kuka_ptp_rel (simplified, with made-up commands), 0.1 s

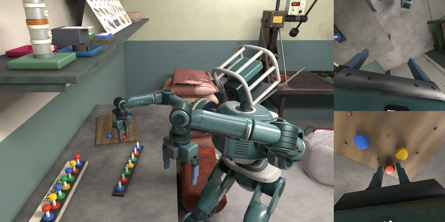R joints 90 105 -86 97 -90 95 73, 278 -598 31, -1 -1 -100, -99 -15 1, 37. L joints 124 12 -102 67 -57 99 -126, 492 43 232, 0 0 -100, 0 100 0, 110. Torso joints 239. Base. Camera 1004 509 752, -64 -66 -40, -72 70 0

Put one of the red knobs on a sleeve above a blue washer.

R: GRIP(23.5)
